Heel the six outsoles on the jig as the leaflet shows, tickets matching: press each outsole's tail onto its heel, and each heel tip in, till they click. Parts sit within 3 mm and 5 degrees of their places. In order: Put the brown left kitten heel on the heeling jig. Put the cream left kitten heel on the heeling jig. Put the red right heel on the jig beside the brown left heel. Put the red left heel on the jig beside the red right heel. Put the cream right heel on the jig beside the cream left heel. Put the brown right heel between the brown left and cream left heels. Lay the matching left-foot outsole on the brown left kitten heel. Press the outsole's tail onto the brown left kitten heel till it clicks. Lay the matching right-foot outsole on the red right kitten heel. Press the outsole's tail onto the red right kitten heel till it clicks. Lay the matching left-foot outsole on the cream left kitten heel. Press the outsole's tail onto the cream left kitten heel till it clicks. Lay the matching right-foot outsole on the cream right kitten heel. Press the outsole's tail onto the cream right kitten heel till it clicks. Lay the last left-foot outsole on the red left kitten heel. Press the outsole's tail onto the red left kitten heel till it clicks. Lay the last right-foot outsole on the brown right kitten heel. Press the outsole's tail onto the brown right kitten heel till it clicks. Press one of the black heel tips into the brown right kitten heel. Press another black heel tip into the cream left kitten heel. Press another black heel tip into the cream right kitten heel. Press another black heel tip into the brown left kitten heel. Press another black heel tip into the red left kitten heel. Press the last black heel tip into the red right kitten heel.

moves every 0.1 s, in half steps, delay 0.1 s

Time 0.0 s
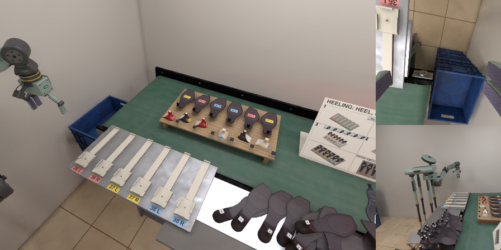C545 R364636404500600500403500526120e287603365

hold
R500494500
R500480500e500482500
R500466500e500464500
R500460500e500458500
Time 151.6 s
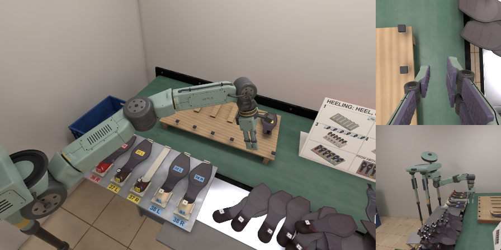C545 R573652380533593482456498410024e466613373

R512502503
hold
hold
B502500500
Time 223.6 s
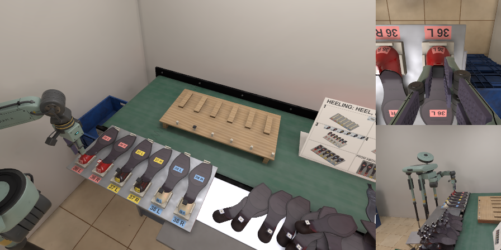C545 R393666376500600500410500543016e313616336

hold
hold
R498506499
R498502499500500500513
R500500500
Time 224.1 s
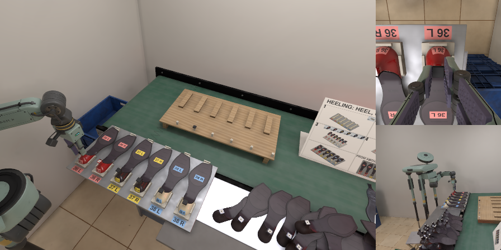C545 R393667376500600500410500543016e313616336

hold
hold
hold
hold
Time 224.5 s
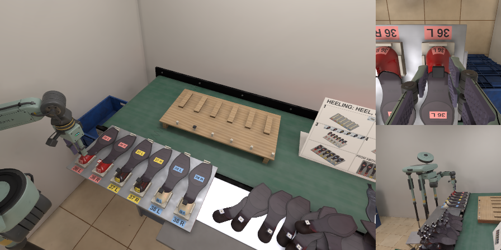C545 R393667376500600500409500543029e313617336

R500496500500500500503
R508480502e509480506
R523464508
R552468522
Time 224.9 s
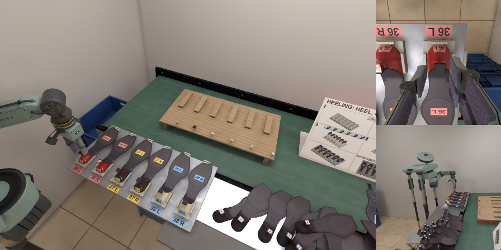C545 R394664377500600500409500542032e314615336

R578480535
R593490539e570464588
R595494539500498500500
R595496539
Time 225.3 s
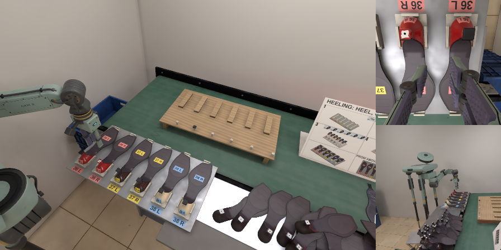C545 R409660383500600500410500543032e325608352

R593500539
R597500540e584484565
R595500539e585484555
R595500541
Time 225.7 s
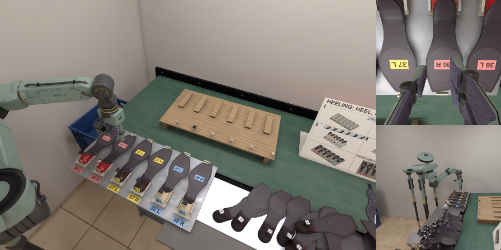C545 R433660393499600499409500542032e343603368

R593502541502498499500
R593502539
R593500539e592500534
R593500541e594500528
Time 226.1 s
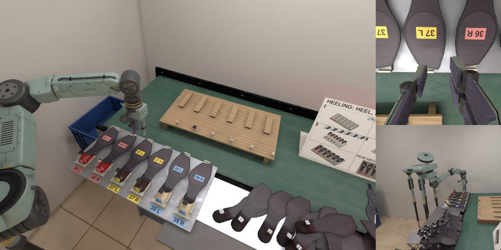C545 R454660401499600500409499541032e364603379

R595500541e597506525
R595502541e598510521
R593502541e597514515
R597502542502498499500e603514508
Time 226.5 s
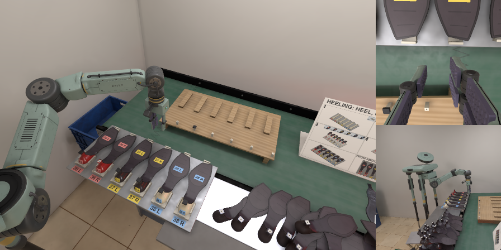C545 R474660410499600499409499541032e385604385

R595504541e607516501
R595504541e609518493
R595506541e613522486
R595512541e622526476
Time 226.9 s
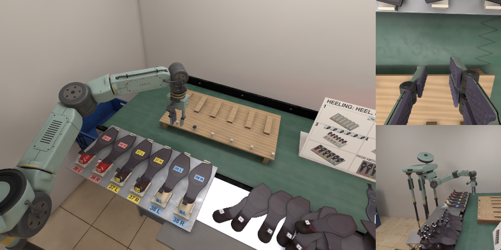C545 R496660419499600499408500540032e410608385

R587520539502498499500e621530465
R565528529
R541530519
R517522513
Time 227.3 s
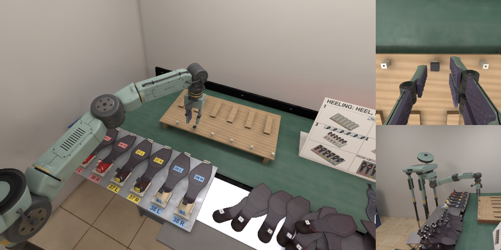C545 R512664425499600499408500539032e436614378

hold
hold
R499500502
hold
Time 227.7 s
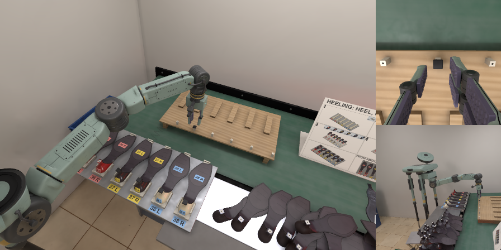C545 R514666426500600500408500539032e439616376

R499504502
R499516502500502500500
R501530502
R501534502
R500528500
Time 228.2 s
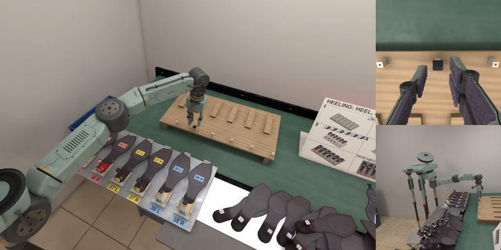C545 R514668426500600500408500540032e439618377

R501518498
R500512500498500499476
R500506500
hold
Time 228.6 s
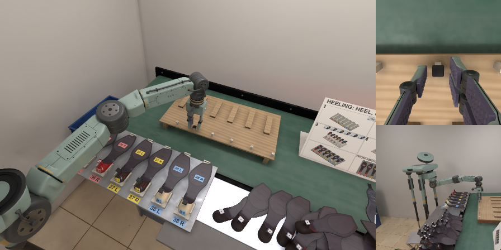C545 R514674427500600500408500540032e438620378

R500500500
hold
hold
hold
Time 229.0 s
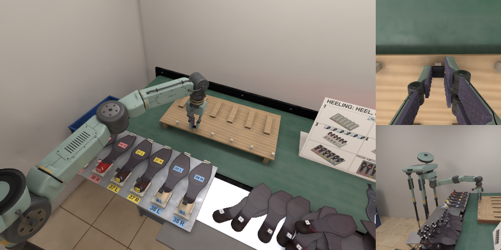C545 R514674427500600499408500540017e438620378

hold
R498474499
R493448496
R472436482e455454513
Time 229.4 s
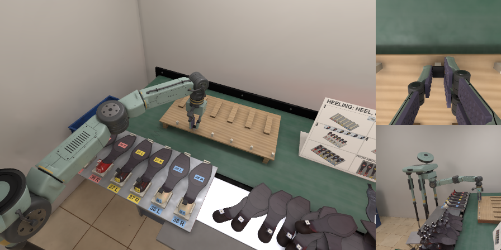C545 R514674427500600499408500540016e438620378

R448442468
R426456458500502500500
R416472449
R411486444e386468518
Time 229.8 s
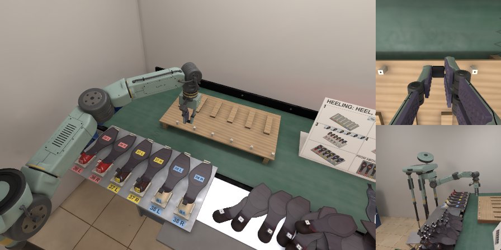C545 R504660421500600501409500541017e422610383

R411492444
R411498444
R411500446e402486497
R411500446
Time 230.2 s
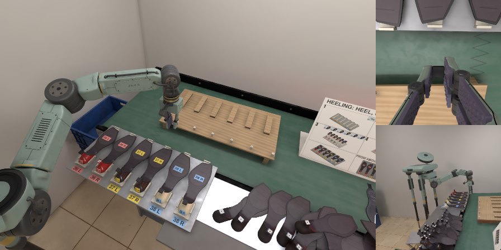C545 R487658410501600502409500541016e397604385

R411500444e408514497
R413500446e411522493
R414502449498502501500e413510484
R411500446e411502475
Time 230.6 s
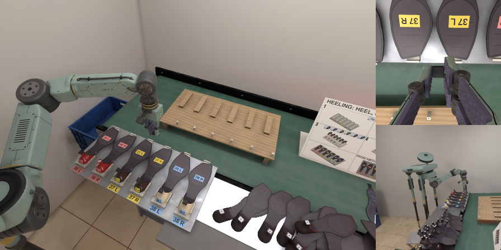C545 R468658398501600501409500541016e376605384

R411500446e413498467
R411502446
R415500447
R413500446
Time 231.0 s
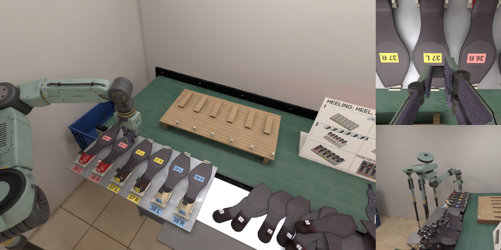C545 R446658385501600501409500542016e356605376

R413502446e418510448
R411504446e416506435
R417504447498502501500e422500428
R432506458e437506438
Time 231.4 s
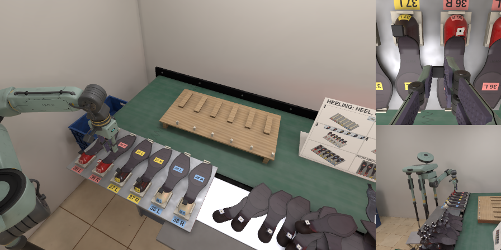C545 R426658373500600501409500542016e337607364

R450508469
R475506483
hold
R500500500
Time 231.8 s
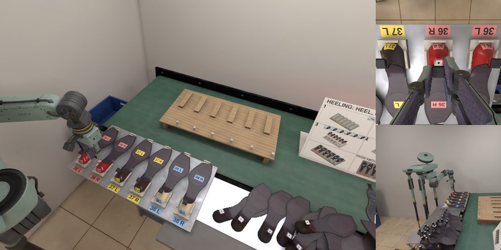C545 R415660366500600501410500543016e326609354

hold
R500502500
R500510500
R499518502
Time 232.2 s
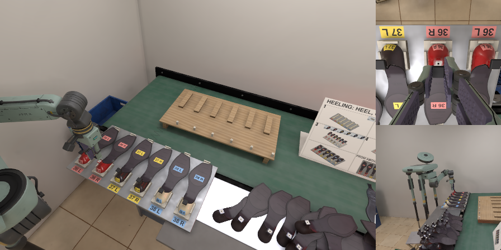C545 R415660366500600500410500543016e326609354

R499520502
R500516500
R500514500
R500512500
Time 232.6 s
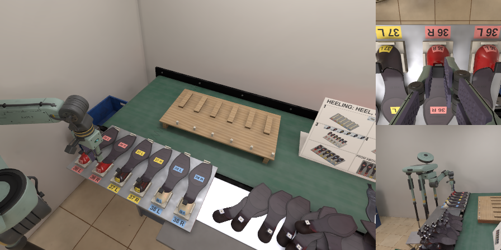C545 R415664366500600500410500543016e326611355

R500510500
R500508500
hold
hold
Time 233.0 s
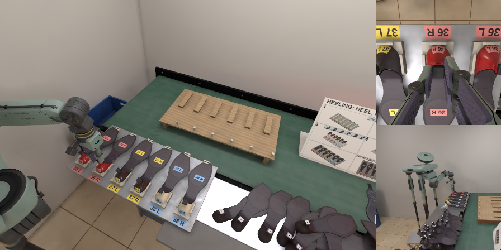C545 R415665366500600500410500543016e326612355

hold
R500508500
R500514500
R500518500
R500520500
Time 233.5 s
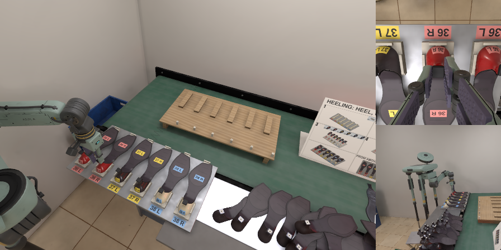C545 R415666366500600500410500543016e326613355

hold
hold
R500506500
R498502499500500500513
R498500499
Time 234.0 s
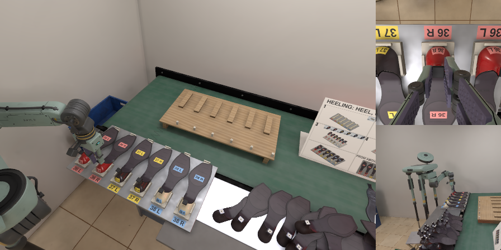C545 R415667366500600500410500543016e326613355

hold
hold
R502496501500500500540
R500476500500500500540e501484496
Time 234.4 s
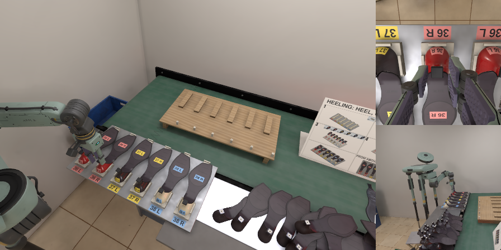C545 R415667366500600500410500543030e326613355

R501452498498502499540e504474493
R498434483496520501540
R498424467495540505540
R499418456492552506540
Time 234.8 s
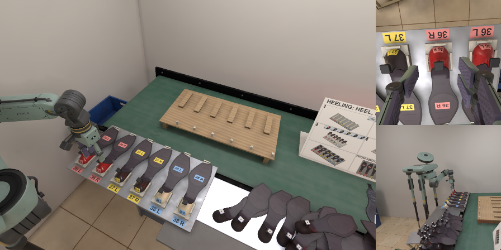C545 R415658365500600499412500548057e326610354

R500416452492558506540
R499420454492556508540e533474525
R499424456492556508537e532454510
R499440465494544507500e520448493
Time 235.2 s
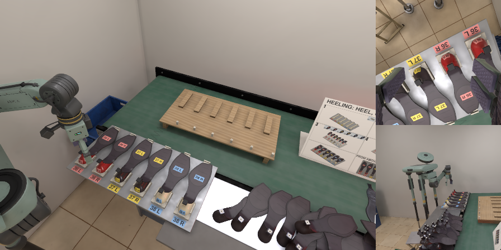C545 R415637354493600496443500582096e332605359

R499456473497532505500e518462494
R500476485497518503500
hold
R500500500
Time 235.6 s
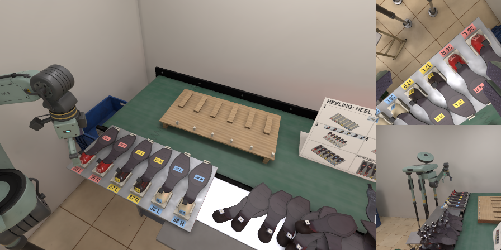C545 R414629349489599495461500592120e336597358

hold
hold
hold
hold
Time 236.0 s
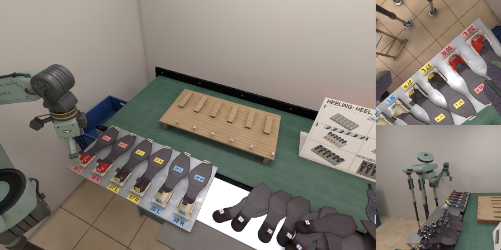C545 R414630349489599495460500592120e336597358

hold
hold
hold
hold
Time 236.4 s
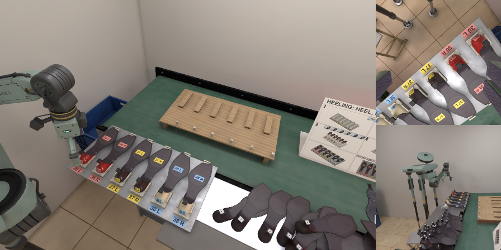C545 R414630349489599495460500592120e336597358

done
